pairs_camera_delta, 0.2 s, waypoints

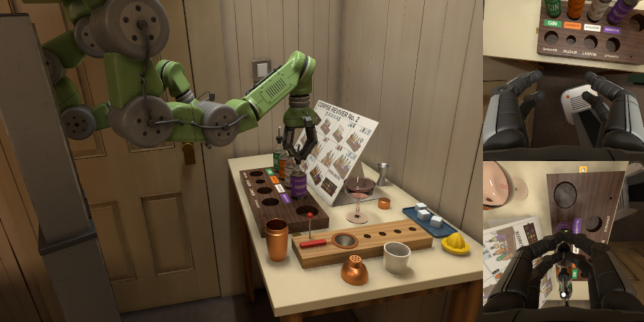R 179 -21 952, 8 92 38, -99 13 -11, 0, tips 19 -6 146, 18 7 146, -18 9 147, -18 -9 147. L -105 -77 1080, 48 78 41, 23 34 -91, 64, tips 18 40 146, 18 -40 146, -18 -39 146, -18 40 146. Base. Camera 529, -7 -93 -36

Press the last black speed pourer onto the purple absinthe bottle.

R: position x=+0 y=+16 z=+4 rotation rx=-0.6 ry=-0.1 rz=+0.5 grip=+1 thumb thumb_x=+0 thumb_y=+2 thumb_z=-1 index index_x=+0 index_y=-3 index_z=-1 middle middle_x=+0 middle_y=-7 middle_z=-2 ring ring_x=+0 ring_y=+7 ring_z=-2 | L: position x=+1 y=+0 z=+0 rotation rx=+0.0 ry=+0.0 rz=+0.1 grip=+1 thumb thumb_x=+0 thumb_y=+0 thumb_z=+0 index index_x=+0 index_y=+0 index_z=+0 middle middle_x=+0 middle_y=+0 middle_z=+0 ring ring_x=+0 ring_y=+0 ring_z=+0
